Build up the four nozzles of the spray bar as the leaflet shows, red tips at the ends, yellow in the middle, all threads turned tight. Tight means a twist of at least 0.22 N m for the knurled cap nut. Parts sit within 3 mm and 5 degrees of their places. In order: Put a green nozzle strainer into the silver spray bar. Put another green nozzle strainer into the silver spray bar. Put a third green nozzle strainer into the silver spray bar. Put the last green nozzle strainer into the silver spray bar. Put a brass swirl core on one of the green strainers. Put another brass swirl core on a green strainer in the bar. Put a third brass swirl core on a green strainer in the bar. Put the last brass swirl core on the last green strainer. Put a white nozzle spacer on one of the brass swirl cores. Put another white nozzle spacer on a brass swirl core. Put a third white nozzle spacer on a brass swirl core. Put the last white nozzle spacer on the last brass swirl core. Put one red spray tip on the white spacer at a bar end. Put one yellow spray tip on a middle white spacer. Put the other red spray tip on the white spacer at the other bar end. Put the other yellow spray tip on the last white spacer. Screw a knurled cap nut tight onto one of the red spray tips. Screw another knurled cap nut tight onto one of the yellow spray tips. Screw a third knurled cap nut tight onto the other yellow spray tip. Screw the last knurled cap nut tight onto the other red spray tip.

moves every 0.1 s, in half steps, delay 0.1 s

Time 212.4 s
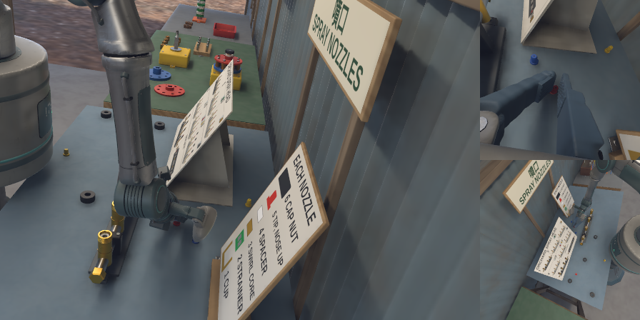C528 R490654451526566571596493471009e449521422

R494456496
R481432478499502498500
R465422459498504496500
R453422440
R446428435501502497500
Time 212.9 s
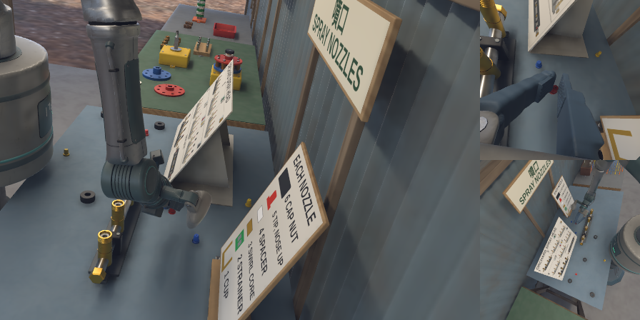C528 R485641445529566569595491469009e444510420

R443434429501504497500
R442438428498504496500
R441442426498504496500
R441446426
R441450424501502497500
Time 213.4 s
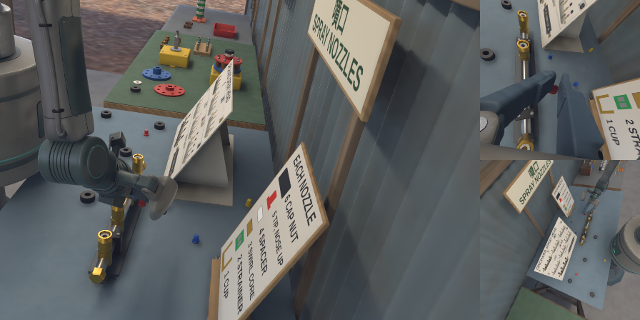C528 R471625426533566568593488466009e428495410

R441460426499502498500
R453480440499502498500
R466500461
R483508483
R494504496500500500500
